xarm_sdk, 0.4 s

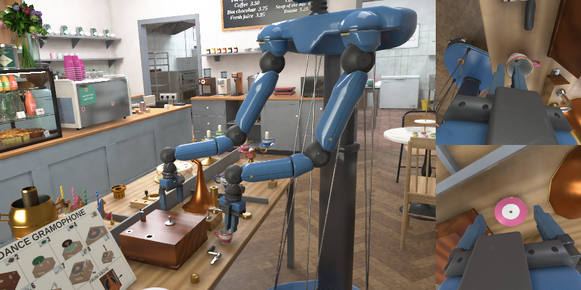R 545 -390 92, 0 -1 -100, -96 -30 0, 94. L 466 -54 70, 3 -11 -99, 30 -95 11, 18. Base. Camera 1233 994 709, -55 -80 -23, -82 58 -5
right.set_servo_cartesian([544.8, -389.7, 91.6, -179.9, -0.3, -72.8])
right.set_gripper_position(850)
left.set_servo_cartesian([465.7, -54.1, 69.6, 173.5, 0.1, 17.3])
left.set_gripper_position(161)
base.move(0.0, 0.0, 0.0)

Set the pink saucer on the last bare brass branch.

right.set_servo_cartesian([544.9, -389.7, 91.6, -179.9, -0.3, -72.8])
left.set_servo_cartesian([465.6, -58.0, 42.6, 173.5, 0.1, 17.8])
base.move(0.1, 0.0, 0.0)
